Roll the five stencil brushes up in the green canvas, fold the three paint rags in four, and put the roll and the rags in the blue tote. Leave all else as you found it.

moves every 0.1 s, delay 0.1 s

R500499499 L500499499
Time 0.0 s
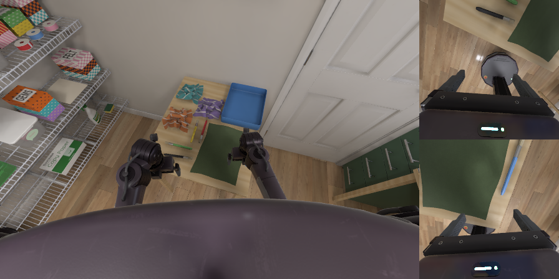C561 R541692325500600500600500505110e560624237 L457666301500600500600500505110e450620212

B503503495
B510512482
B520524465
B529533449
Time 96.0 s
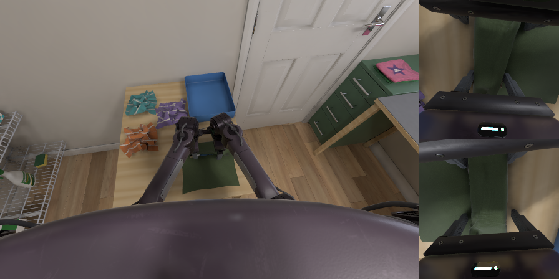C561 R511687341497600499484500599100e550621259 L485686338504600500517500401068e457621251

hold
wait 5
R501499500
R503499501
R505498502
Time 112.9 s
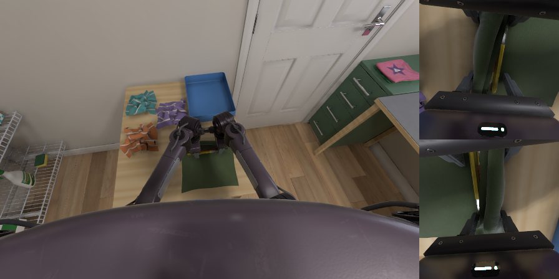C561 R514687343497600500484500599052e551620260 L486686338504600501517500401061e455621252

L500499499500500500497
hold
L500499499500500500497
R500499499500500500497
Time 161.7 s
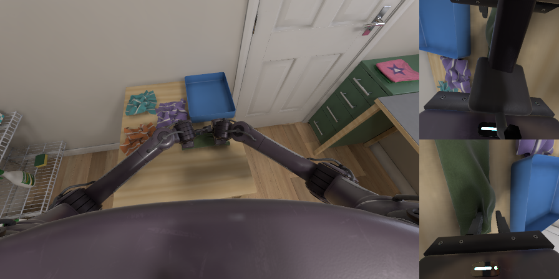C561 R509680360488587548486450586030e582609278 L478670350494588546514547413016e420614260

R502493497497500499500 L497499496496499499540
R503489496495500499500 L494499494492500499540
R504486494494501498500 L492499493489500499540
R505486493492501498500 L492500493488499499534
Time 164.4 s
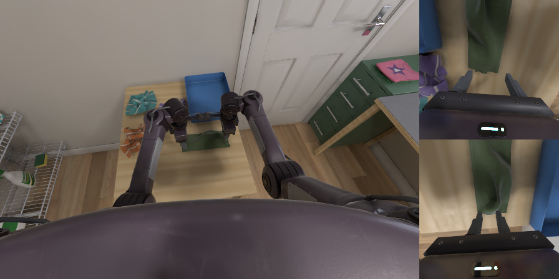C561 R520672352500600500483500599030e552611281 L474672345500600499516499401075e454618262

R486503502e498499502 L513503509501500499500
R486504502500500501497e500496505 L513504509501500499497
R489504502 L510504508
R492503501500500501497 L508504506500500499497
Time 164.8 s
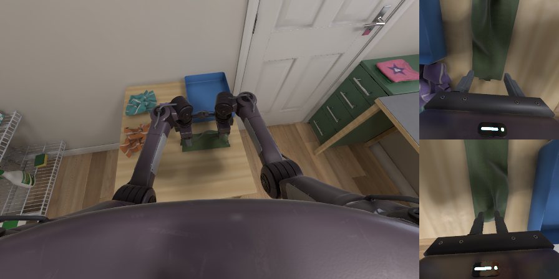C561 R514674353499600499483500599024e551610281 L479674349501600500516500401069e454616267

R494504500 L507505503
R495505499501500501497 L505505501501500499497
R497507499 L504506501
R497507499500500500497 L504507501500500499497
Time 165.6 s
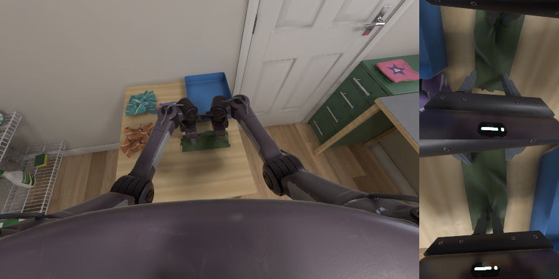C561 R510680354497600499483500599012e553609283 L483680351502600500516500401057e452614270

R499504498 L502503500
R499502498500500500497 L501502499500500500497
hold
R499501499500500500507 L500500499500500500497
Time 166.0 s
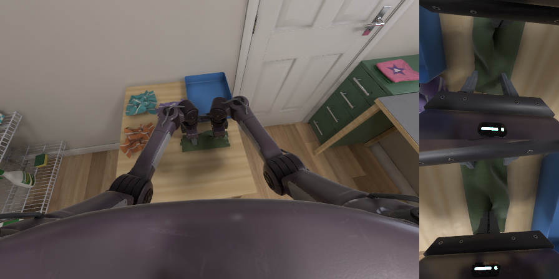C561 R510681354497600499484500599000e553609284 L483682352503600501516500401051e452614271

L500499499
L500499499500500500497
R500500498
L500499499500500500497
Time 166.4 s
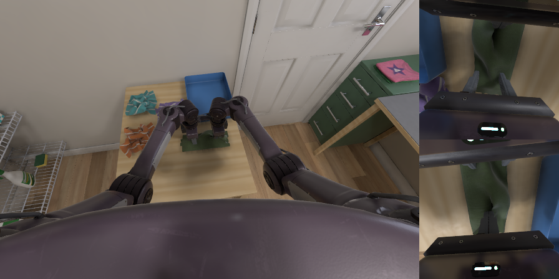C561 R510681354497600499484500599004e553609284 L483682352503600500516500401045e452614271

L500499499
L500499499500500500497
hold
L500499499500500500497
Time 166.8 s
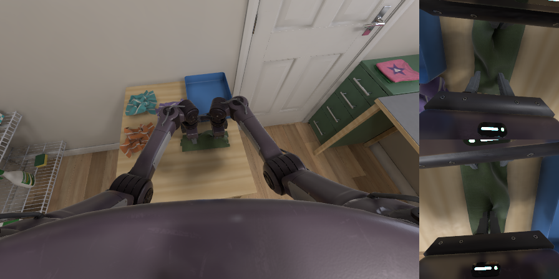C561 R510681354497600499484500599004e553609284 L483682352503600500516500401039e452614271

hold
L500499499500500500497
hold
L500499499501500500497
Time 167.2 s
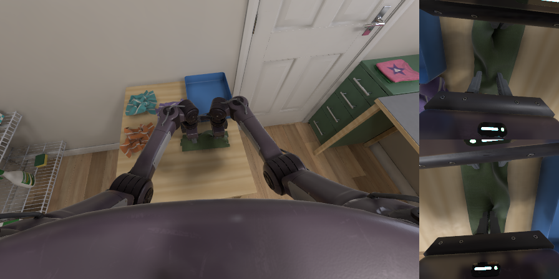C561 R510681354497600499484500599004e553609284 L483682352503600500516500401033e452614271

hold
L500500499500500500497
L500499499
L500499499500500500497
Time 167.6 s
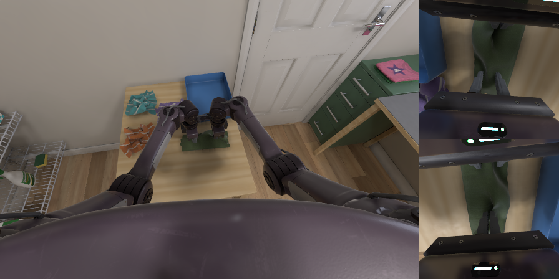C561 R510681354497600499484500599004e553609284 L483682352503600501516500401027e452614271

hold
L500499499500500500497
hold
L500499499500500500497
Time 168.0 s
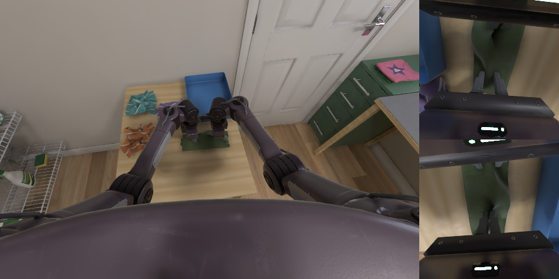C561 R510681354497600499484500599004e553609284 L483682352503600500516500401022e452614271

hold
L500500499500500500497
hold
L500499499500500500497
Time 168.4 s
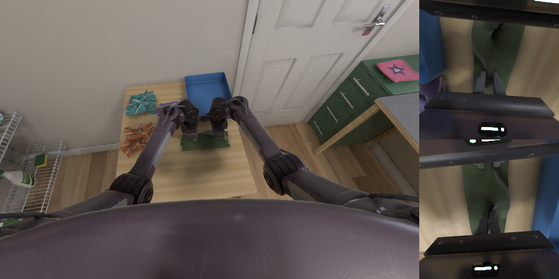C561 R510681354497600499484500599004e553609284 L483682352503600500516500401016e452614271

hold
L500499499501500500497
hold
L499500499500500500497
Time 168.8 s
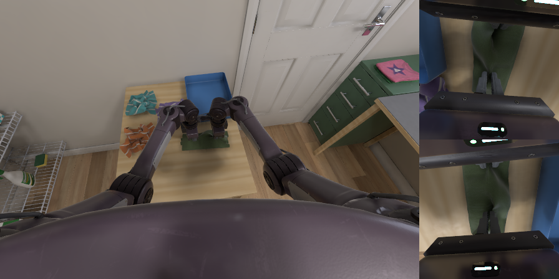C561 R510681354497600499484500599004e553609284 L483682352503600501516500401010e452614270

hold
L500499499
hold
hold
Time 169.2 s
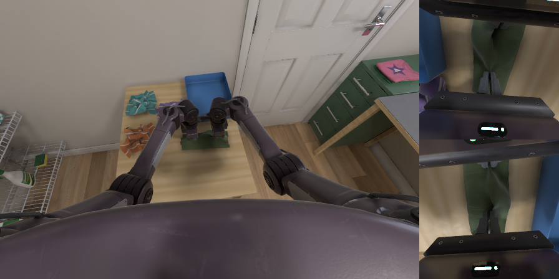C561 R510681354497600499484500599004e553609284 L483682352503600500516500401004e452614271

L500500499
R500501498 L500502498
L500503498
L500503497
R500501499 L500502498
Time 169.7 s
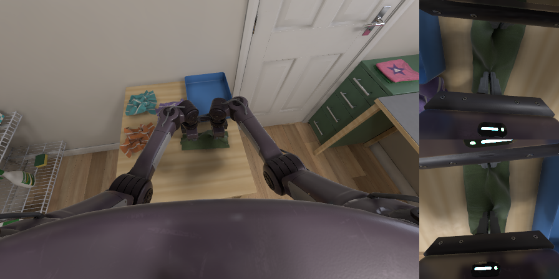C561 R510682354497600499483500599004e553609284 L483683352503600501516500401004e451614270

hold
L500501498
hold
hold
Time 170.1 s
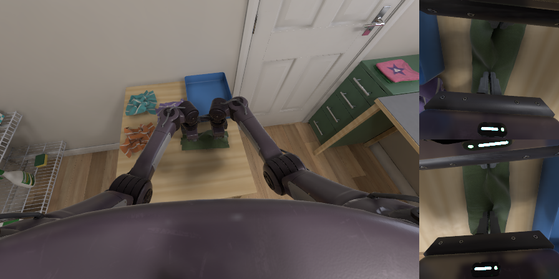C561 R510682354497600499483500599004e553609284 L483683351503600501516500401004e451614270

hold
L500500499
hold
R501500498
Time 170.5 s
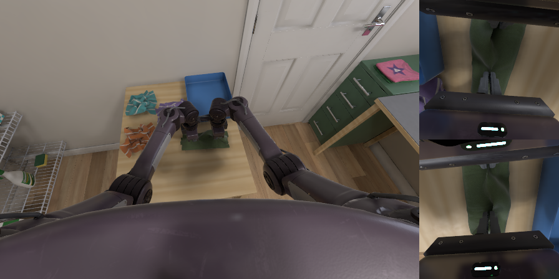C561 R510682354497600499483500599004e553609284 L483683351503600501516500401004e451614270

R501501497 L500500497
R501501496 L501500495
R501500494 L501500494
R501500493 L501500493
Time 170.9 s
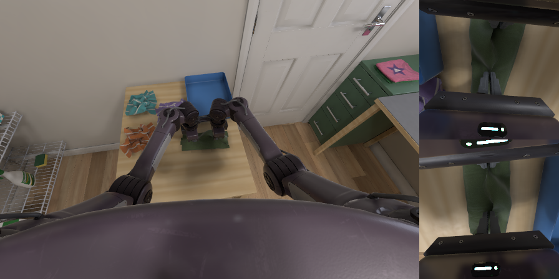C561 R510682353497600499483500599004e554610282 L484683350503600501516500401004e451615269

R501500492 L501500491
R502500491 L501500491
R502500492 L501500492
R501500492 L501500492
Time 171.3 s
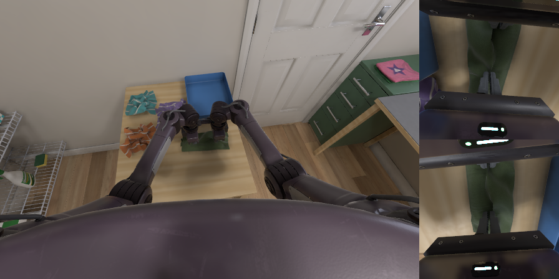C561 R511683350497600499484500599004e555612279 L484683347503600501516500401004e451616266

R501500492 L501500492
R501499492 L501500492
R501500491 L501500491
R501500492 L501499491
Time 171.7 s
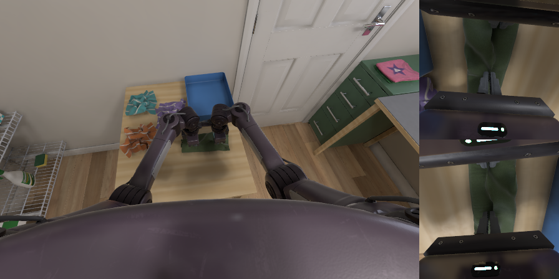C561 R511683346497600499484500599004e555614276 L485683344503600501516500401004e451618263

R502500493 L501500492
R501500493 L501500494
R500500495 L501500495
R500499497
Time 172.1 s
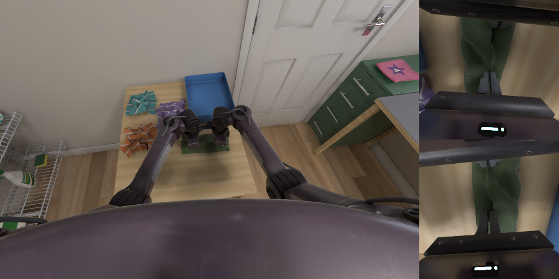C561 R512683344497600499484500599004e555615275 L485683341503600501516500401004e451619261

hold
hold
R500499498 L501500498
R500499497 L501500497
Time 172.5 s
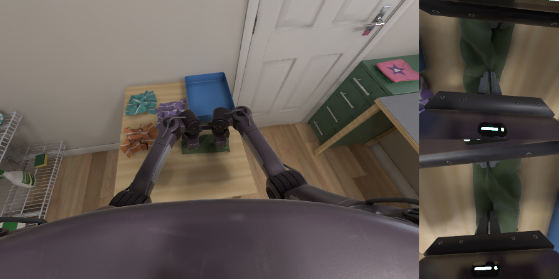C561 R512683344497600499484500599004e555615274 L485683341503600501516500401004e451619261

R501500495 L501500495
R501500494 L501500494
R501499493 L501500493
R501499493 L501500492
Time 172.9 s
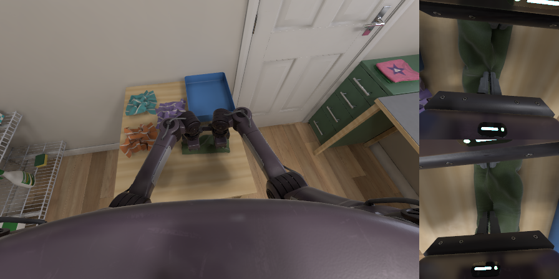C561 R512683341497600499484500599004e556616272 L486684339503600501516500401004e451619259

R501499492 L501500491
R502500491 L501500491
R501499492 L501500491
R502500492 L501500491
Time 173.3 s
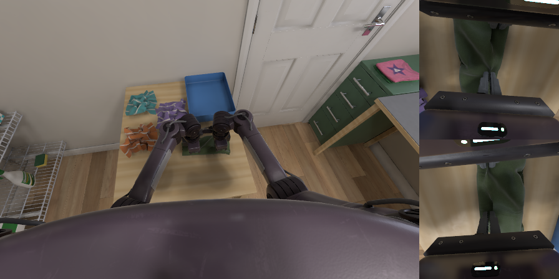C561 R512683339497600499484500599004e556618269 L486683336503600501516500401004e451620255

R501500492 L501500492
R501499492 L501500492
R501499493 L501500493
R501499494 L501500494
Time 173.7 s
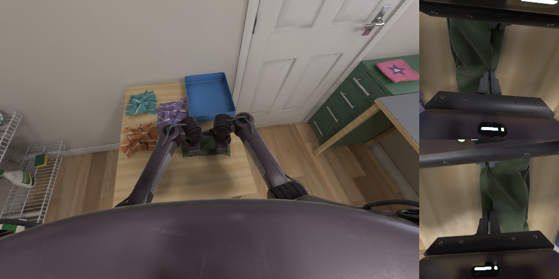C561 R513683336497600499484500599004e556619266 L487683333503600501516500401004e451621253

R501500495 L500500496
L500500497
R500499498
hold
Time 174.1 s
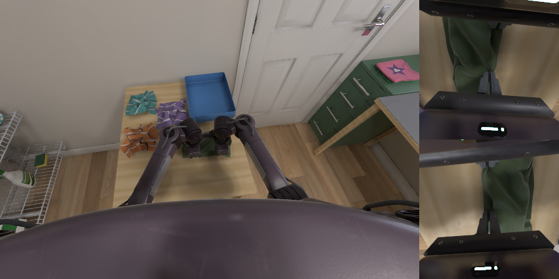C561 R513683334497600499484500599004e556619265 L487683331503600501516500401004e451621252

hold
hold
R500497499 L500497499
R500493499 L499493499
R500489500 L499489499
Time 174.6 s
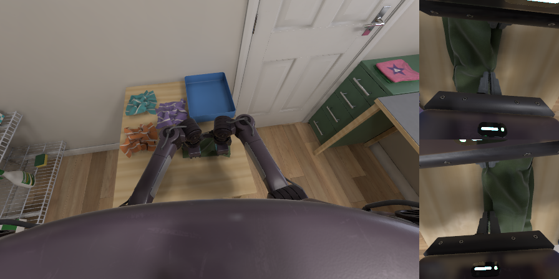C561 R513683334497600499484500599004e555619265 L487683331503600500516500401004e452622251

R500487500 L499487499
R500487500e486501494 L498487499
R500488502 L497488502
R500490507 L496490507
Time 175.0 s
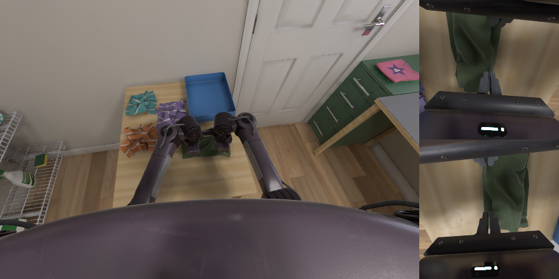C561 R513677335497600499483500599004e549619262 L486677332503600501516500401004e455622250

R499492514e496496510 L495492513
R498495515 L495495516
R498497514 L497497515
R498500512 L498500512
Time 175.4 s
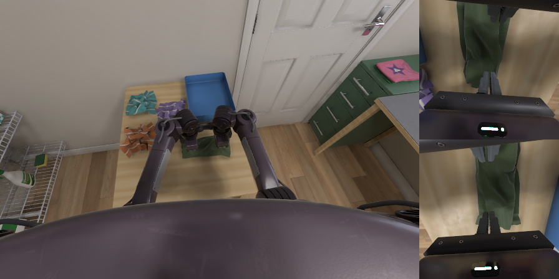C561 R513675340497600499483500599004e548618267 L484675337503600500516500401004e456620256

R499503510 L498503510
R499504507 L498504508
R500503505 L498503506
hold
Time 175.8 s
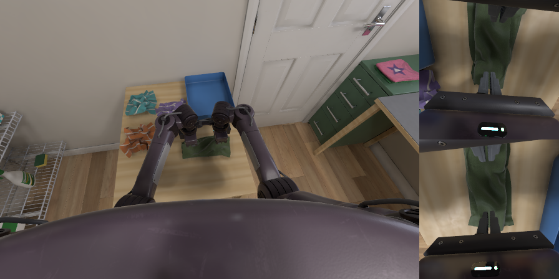C561 R512676345497600499483500599004e550616271 L483676342503600500516500401004e454619260

hold
hold
hold
R500501499 L500501499
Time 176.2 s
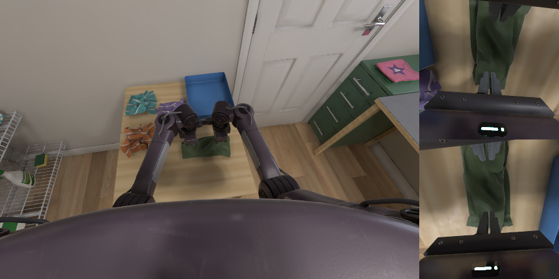C561 R512676345497600499484500599004e550616271 L483677342503600501516500401004e454619260

R499503499 L500503500
R500504499 L500504500
R501505499 L500505500
R501507498 L500507500
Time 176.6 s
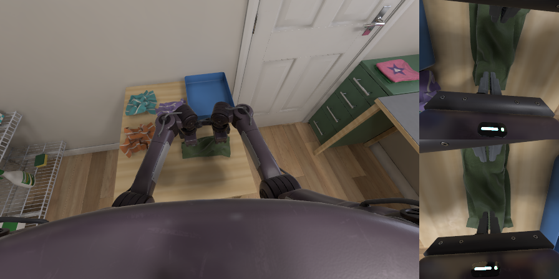C561 R512678345497600499483500599004e552616272 L483678342503600501516500401004e453619260

R500507498 L500508500
R500507498 L500507500
R500506499 L499506500
R500504499 L500504500
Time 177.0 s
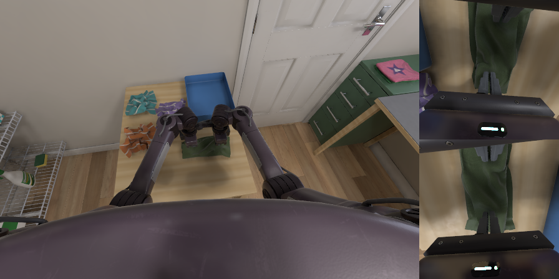C561 R512682345497600499484500599004e554616273 L483682343503600500516500401004e451618261

R500502499 L500502500
L500501499
R500500499 L500500499
hold
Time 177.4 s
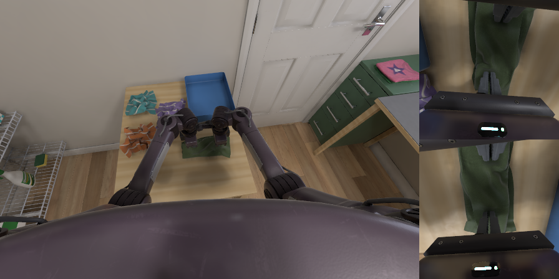C561 R512683345497600499484500599004e554616273 L483683343503600500516500401004e451618262

hold
hold
L500500499
R500500498
R500500497 L500500498
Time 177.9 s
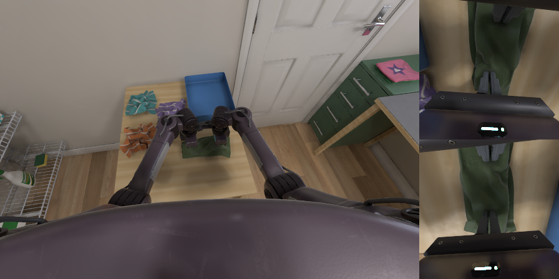C561 R512683345497600499484500599004e554616273 L483683343503600501516500401004e451618262

R501500497 L500500497
R501500496 L501500495
R501500494 L501500493
R501499493 L501500492
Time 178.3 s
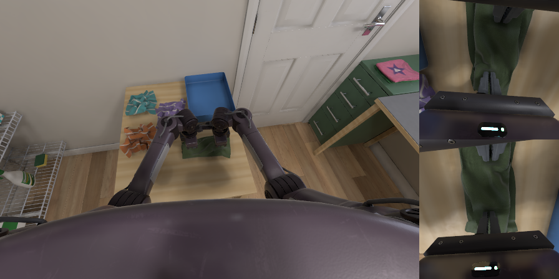C561 R512683343497600499484500599004e554616271 L483683341503600501516500401004e451619260

R501499492 L501500491
R501499491 L501500490
R501499491 L501500490
R502500490 L502500489
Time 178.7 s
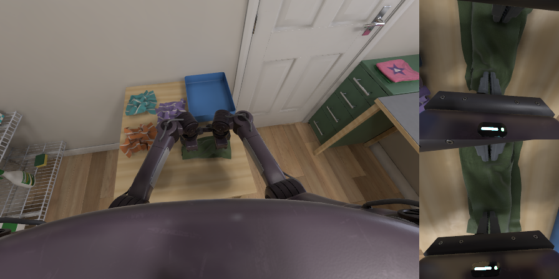C561 R513683340497600499484500599004e555618268 L484683338503600501516500401004e451620257

R502499490 L502500489
R502499490 L502500489
R501499491 L501500489
R501500491 L501500490
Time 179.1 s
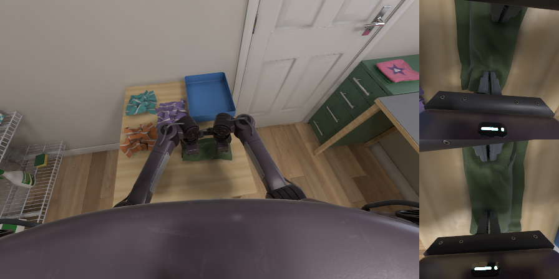C561 R513683336497600499483500599004e555619264 L484683333503600501516500401004e451621253

R501499492 L501500491
R501500493 L501500492
R501500494 L501500493
R501499496 L501500495
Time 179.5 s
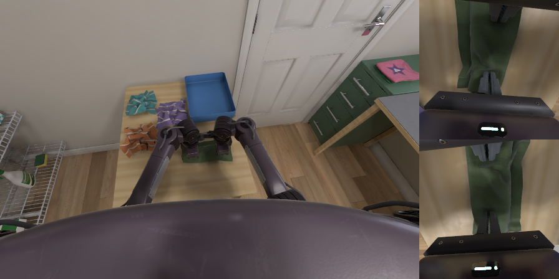C561 R514683334497600499484500599004e555620262 L485683330503600501516500401004e451622250

R500499497 L501500497
hold
hold
hold
R500499498 L500500498
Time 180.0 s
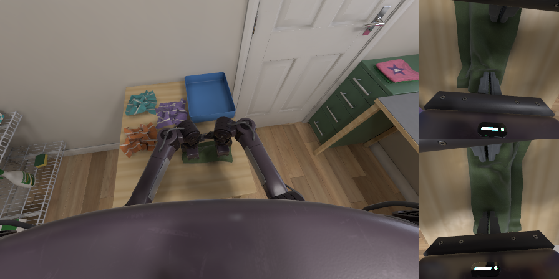C561 R514683333497600499484500599004e555620261 L485683330503600501516500401004e451622250

R501499497 L500500497
R501500496 L501500496
R501500495 L501500495
R501499494 L501500493
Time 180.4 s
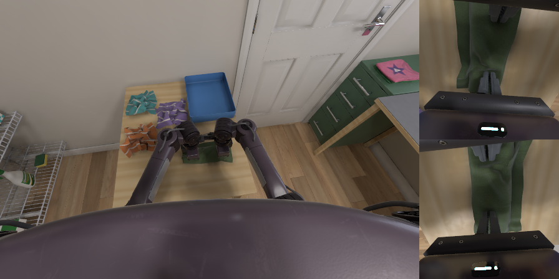C561 R514683332497600499483500599004e555621260 L485683329503600501516500401004e451622249

R501499494 L501500492
R501499493 L501500492
R501500492 L501500491
R501500491 L502500490
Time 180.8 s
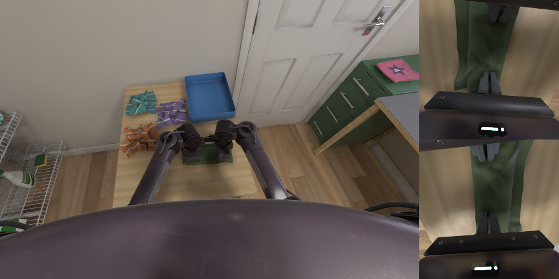C561 R515683328497600499484500599004e555622257 L486683325503600501516500401004e450623246

R502499491 L502500490
R502500491 L501501490
R501500491 L501501490
R501499491 L502500490
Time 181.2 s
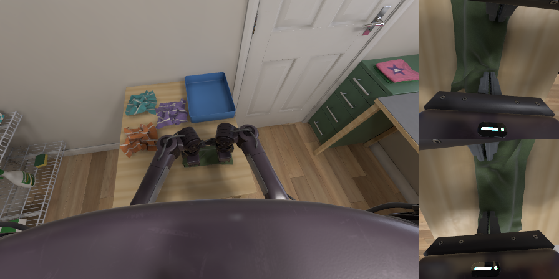C561 R515683325497600499483500599004e556622254 L486683321503600501516500401004e450623242

R501499491 L502500491
R501500492 L501501492
R501500493 L501501492
R501499494 L501500493
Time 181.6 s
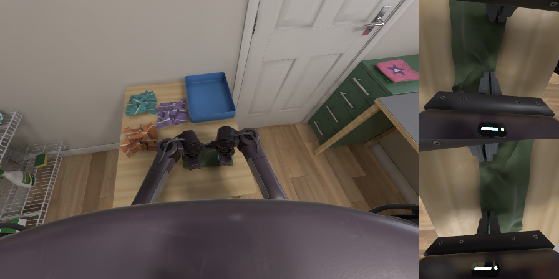C561 R516683322497600499484500599004e556623251 L487683318503600501516500401004e449623240

R500499495 L501500494
R500500496 L501501496
L500500497
L500500498
